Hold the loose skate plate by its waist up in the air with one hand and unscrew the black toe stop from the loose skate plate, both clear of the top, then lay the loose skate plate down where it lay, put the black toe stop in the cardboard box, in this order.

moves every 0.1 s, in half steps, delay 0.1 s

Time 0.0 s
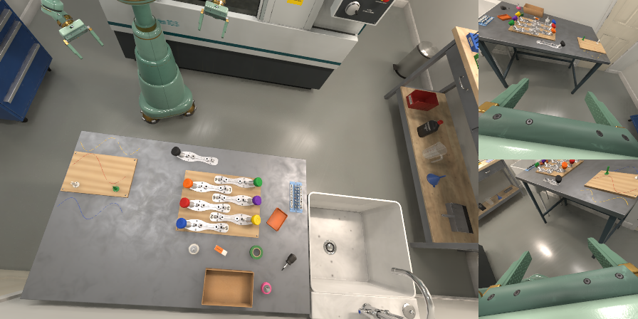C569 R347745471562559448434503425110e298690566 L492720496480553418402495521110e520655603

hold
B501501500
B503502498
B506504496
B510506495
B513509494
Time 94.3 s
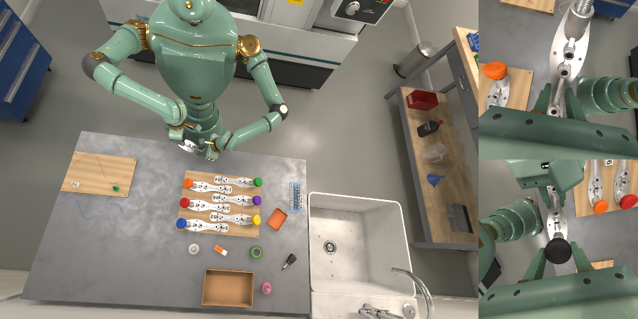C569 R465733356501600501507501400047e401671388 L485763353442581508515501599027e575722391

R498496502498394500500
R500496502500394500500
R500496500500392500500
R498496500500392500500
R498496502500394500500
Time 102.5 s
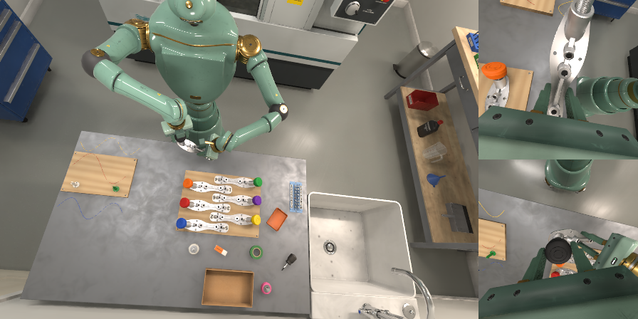C569 R466733356501600500593499537047e401668389 L485763353442581509515500599027e575722391

hold
R498496502500546502512
R498496500502592502500
R498496500500606502500
R500500502500606502500
R500502502500604500500
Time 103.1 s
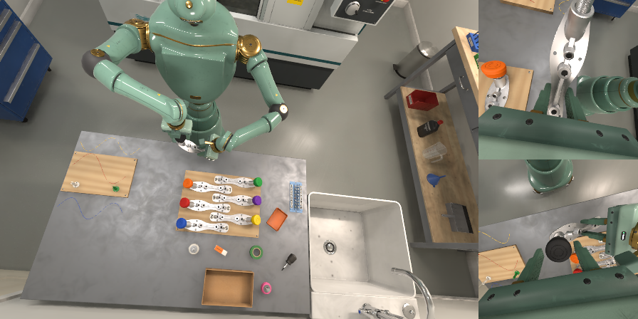C569 R465732356500600501598500482059e402669389 L485764353442581509515500599027e575722391

R498502502500606500500
R498502500500606502500
R500502500500606502500
R500502502498606500500
R500500502498604500500
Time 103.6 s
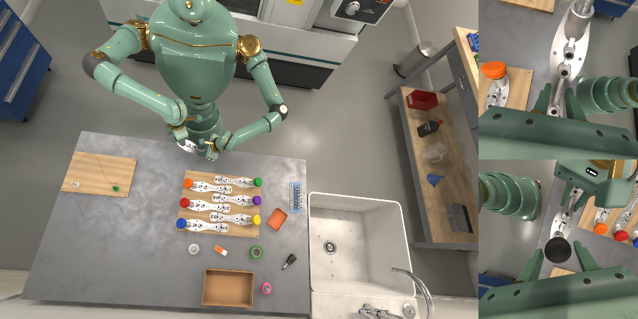C569 R465733356500600501536501407059e401670388 L485763353442581509515500599027e575722391

R500500502500604500500
R500500502500606502500
R500500502500606502500
R500500502500606500500
R498498500500606500500
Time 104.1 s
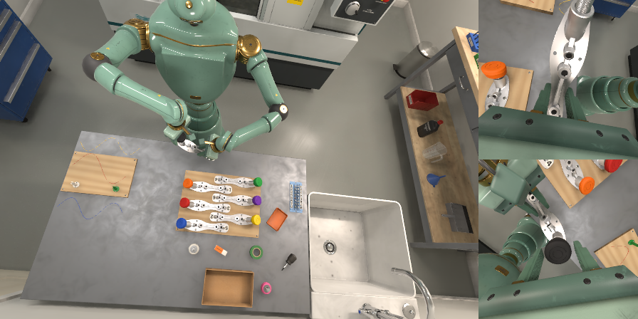C569 R465733356500600501439501420059e401671388 L485763353442581509515500599027e575722391

R498498500500606502500
R500498502500606502500
R502500502498604502500
R500500502498604502500
R498498502500606500500
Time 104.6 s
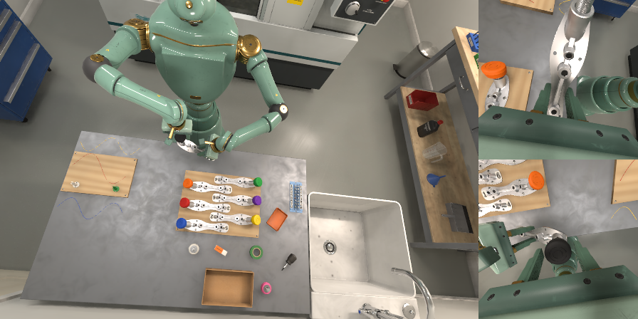C569 R465733356500600501401500510059e401673387 L485763353442581509515500599027e575722391

R498498502500606500500
R500500502500606502500
R500500502500606502500
R500498502500604500500
R500498502500604500500
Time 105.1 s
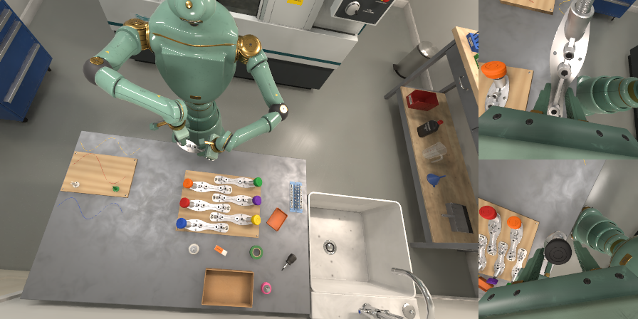C569 R465733356500600501457499590059e400675386 L485763353442581509515500599027e575722391

R500500502500606502500
R500500500500606502500
R500498500500590500478
R498498502500514500500
R498498502500434500500
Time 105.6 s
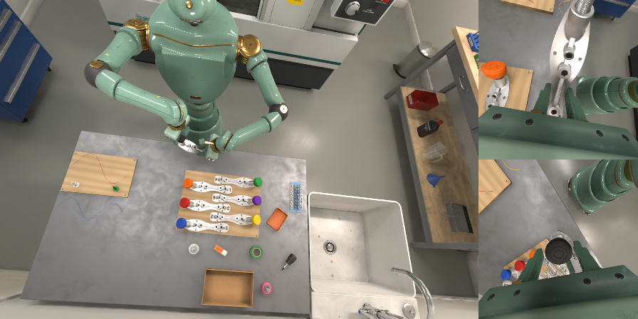C569 R465733356500600501551499586051e400678386 L485763353442581509515500599027e575722391

R500498502500400500500
R500498502500394500500
R500498502500394500500
R498498502500394500500
R498498502502394500500
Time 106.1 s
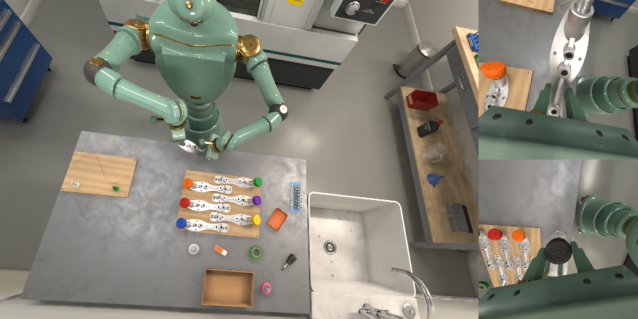C569 R465733356500600500469500595047e400675386 L485763353442581509515499599027e575722391

R498498502502394502500
R498498502502396502500
R499498504500396502500
R498498502500394502500
R496498503501394504500
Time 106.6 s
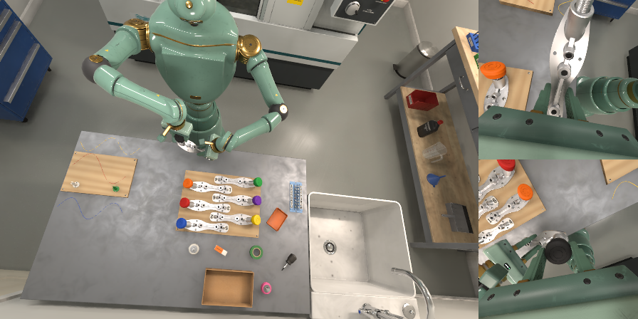C569 R466733356501600500403501524047e400673387 L485763353442581509515500599027e575723391

R496498503501394504500
R498498502501394504500
R498498500498394502500
R498498500498394502500
R498498500498394502500
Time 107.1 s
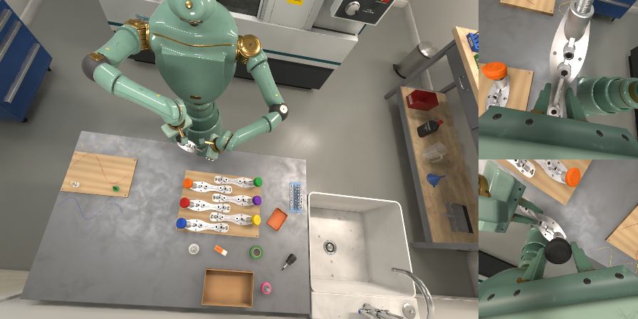C569 R466733356502600501430502429047e400672388 L485763353442581508515501599027e575722392

R498496500496394501500
R498496500498396500500
R498496500498394500500
R500496502498394500500
R500496502498394500500
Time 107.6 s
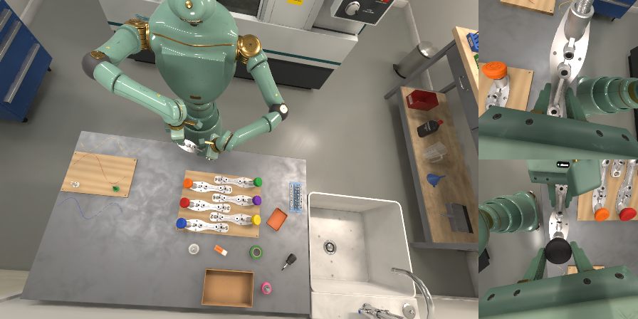C569 R465733356501600501524501403047e401670388 L485763353442581508515500599027e575722391

R500496502500394500500
R498496500500394498500
R498496500500394498500
R498496502500396500500
R500496502500396500500
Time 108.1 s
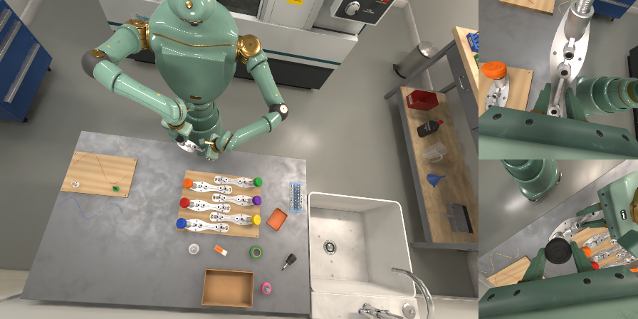C569 R465733356501600501598499480047e401669389 L485763353442581509515500599027e575722391

R500496502500402500500
R498496502500438502500
hold
hold
hold
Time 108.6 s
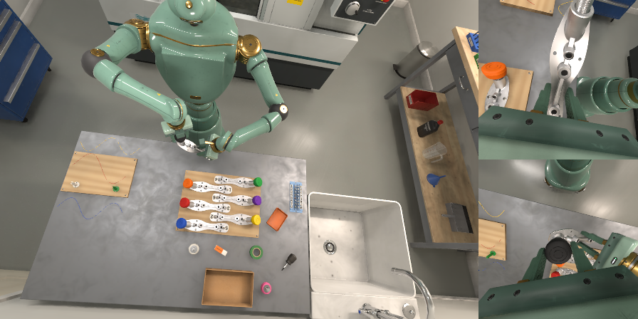C569 R465733356501600501593499537047e401668389 L485763353442581509515500599027e575722391

R500498502500500500500
hold
hold
hold
R500498502500500500500
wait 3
R498496502500546502512
R498496500502592502500
R498496500500606502500
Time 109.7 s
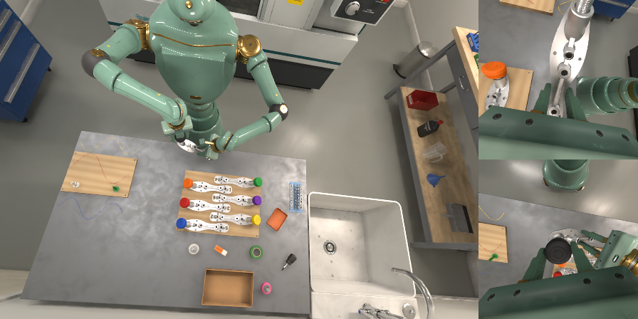C569 R465733356501600501597499523058e401668389 L485763353442581509515500599027e575722392

R498500502500606502500
R500500502500604500500
R500502502500604500500
R500502502500606502500
R500500500500606502500
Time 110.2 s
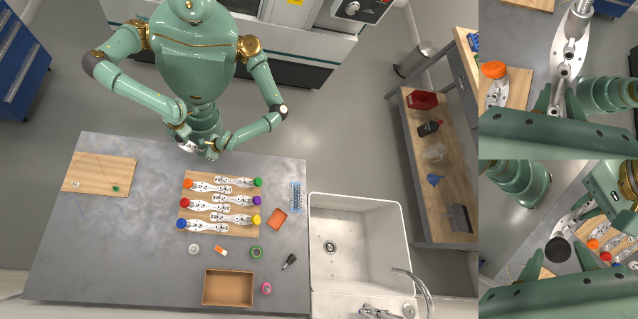C569 R465733356501600501571500429059e401669388 L485763353442581509515500599027e575722391

R500500500500606500500
R498500502498606500500
R498500502498606502500
R500498502500606502500
R502498502500606500500
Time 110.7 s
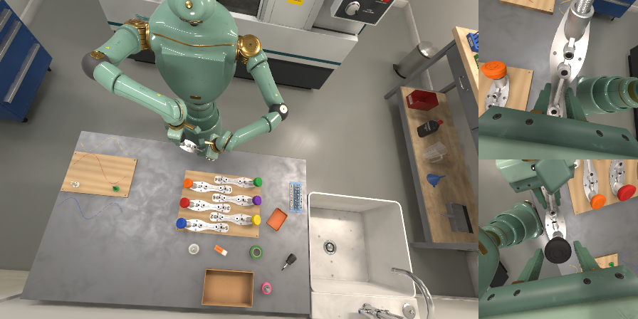C569 R465733356500600500476500403059e401670388 L485763353442581509515500599027e575722391

R500500502500604500500
R498500502500604502500
R500500502500606502500
R500498502498606500500
R500498502498606500500
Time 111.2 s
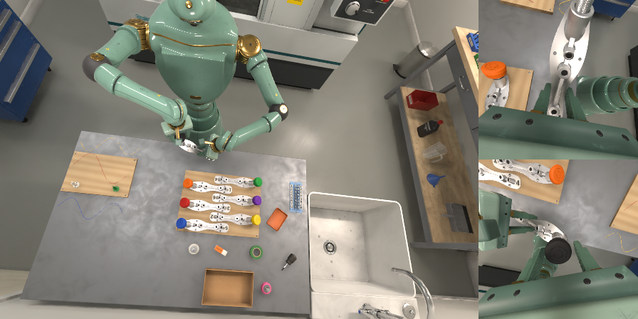C569 R465733356500600501405500470059e401672387 L485763353442581509515500599027e575722391

R498500502500606502500
R498500500500606502500
R500498500500604500500
R500498502500604500500
R500500502500606502500
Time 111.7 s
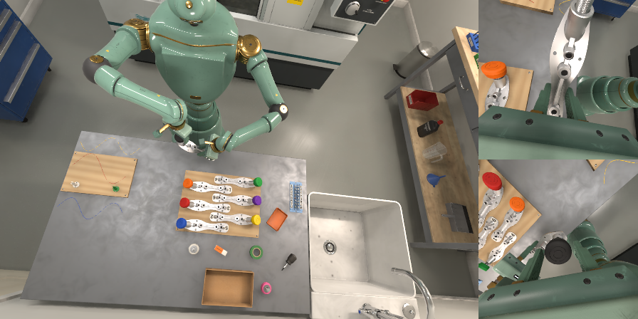C569 R465733356500600501425500566059e400674387 L485763353442581509515500599027e575722391

R500500502500606502500
R500498502500606502500
R500498502500606500500
R500500502500606500500
R498500502500590502478
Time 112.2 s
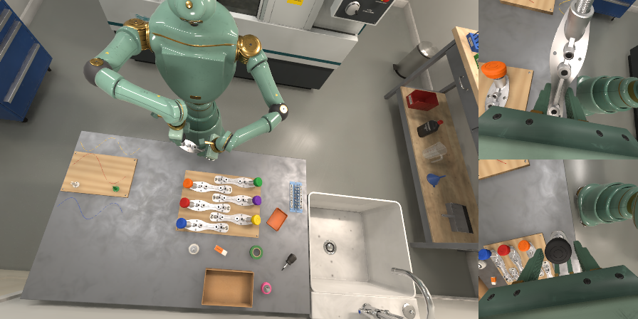C569 R465733356500600501518499598059e400677386 L485763353442581509515500599027e575722391

R500498502500514500500
R500498500500434498500
R500498502500400498500
R500498502500394500500
R500496502500394500500
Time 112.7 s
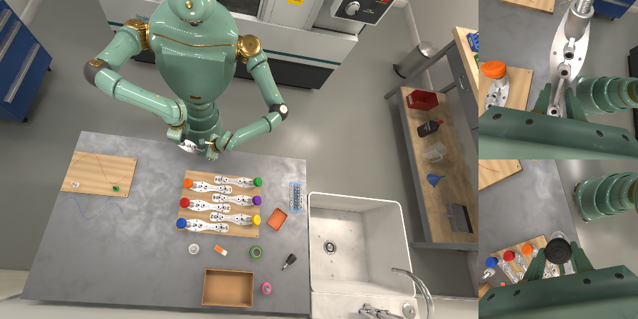C569 R465733356500600501510499599047e400676386 L485763353442581509515499599027e575722391

R500496502502394500500
R498498502502394500500
R498498502502394500500
R498498502502394502500
R499498504500394502500
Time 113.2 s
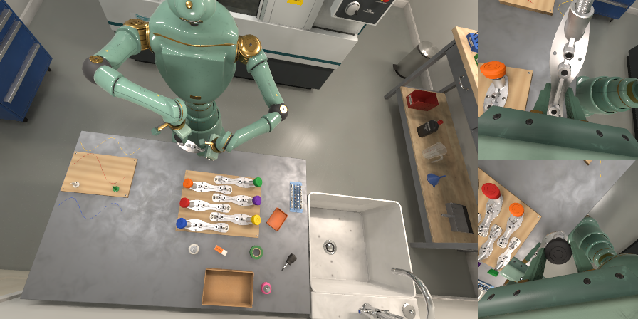C569 R465733356501600500420501560047e400674387 L485763353442581509515499599027e575722391

R499498504500394502500
R496498503500396502500
R496498503501396504500
R498498502501394504500
R498498500498394502500
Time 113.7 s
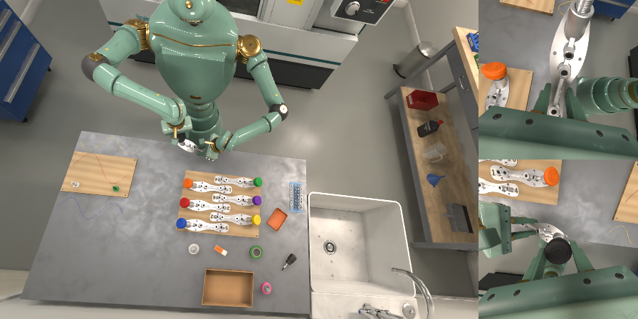C569 R465732356502600500407502463047e400672388 L485763353442581508515501599027e575723392

R498496500498394502500
R498496500498394502500
R498498500498394500500
R498498500498394500500
R498496500498394500500
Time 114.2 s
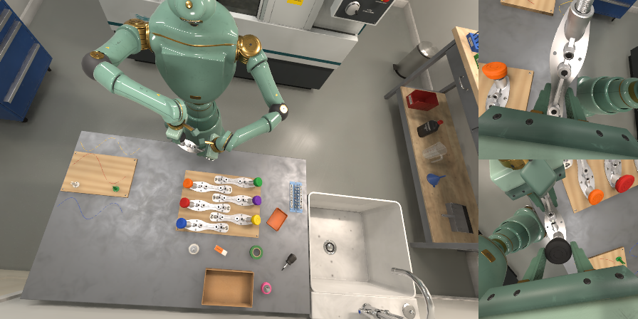C569 R466732356501600501483501401047e401670388 L485763353442581508515501599027e575722391

R498496500498394500500
R500496502498394500500
R500494502500394500500
R498496500500394500500
R498496500500396500500
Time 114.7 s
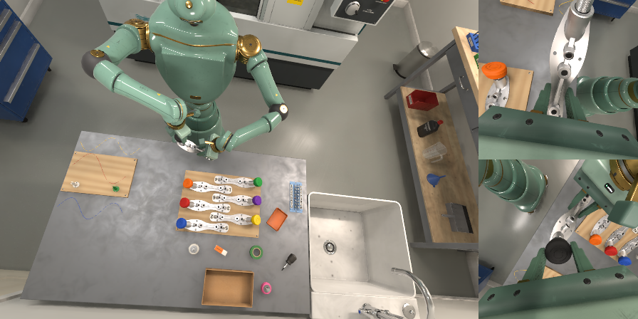C569 R466732356501600501576500435047e401669389 L485763353442581509515500599027e575722391

R498496502500396500500
R498496502500394500500
R498496502500400500500
R498496502500440502500
R500498502500480500500
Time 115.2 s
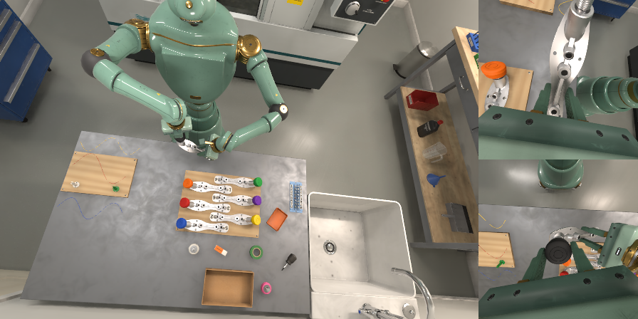C569 R465732356501600501596499528047e401668389 L485763353442581509515500599027e575722391

hold
hold
R500492500 L500508500499500492500
R498484500 L500522502497500482500
R489478504 L500528502496500474500
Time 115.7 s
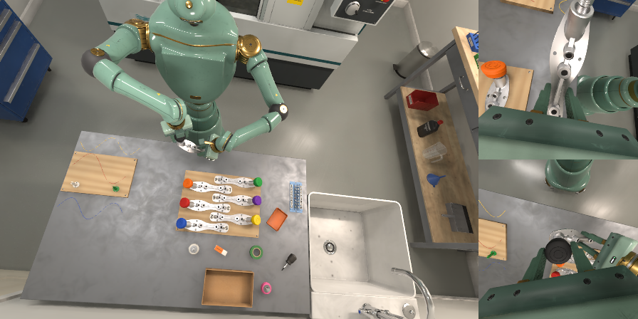C569 R465731356501600501593499537047e402668389 L485764353444583508515500599027e575722391

R475476506 L502532502495500470500
R453480508 L500532502497500470500
R441486508500508502500 L500532502497500470500
R458492505495544507500 L502532500495500470500
R484498501490584510500 L504532501495500470500
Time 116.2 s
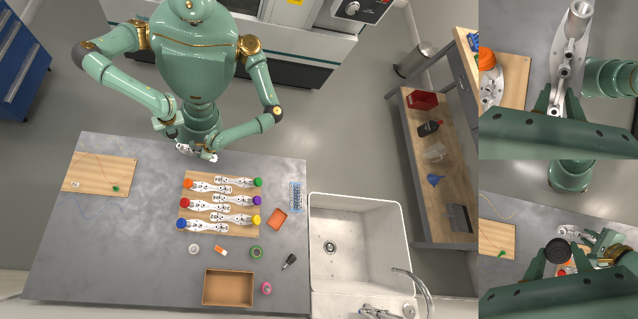C569 R456726357500600501594499534047e393665393 L485774353469595505515500599027e566718385

R498498500485600509500 L504532501495500470500
R498498500483600507500 L504530499495500472500
R496498499481600505500 L502526502496500476500
R498498498478602504500 L500522502497500482500
R498496498474602500500 L500522502498500490500
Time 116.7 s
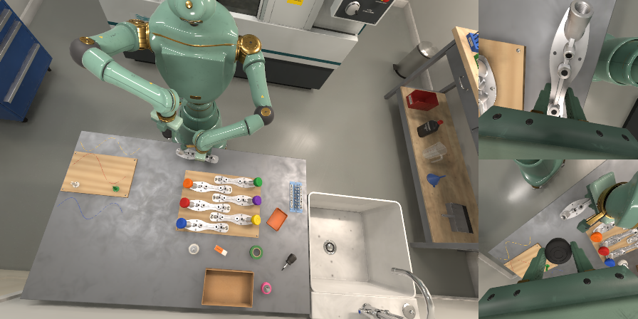C569 R453726357489599491585505447047e395662394 L486783353495600501514500599027e555715381

R498496498471600499500 L500524502499500496500
R498498500471598495500 L500524502
R498498498471592495500 L500520502
R498498500481556497500 L500512500
R500498502494518499500
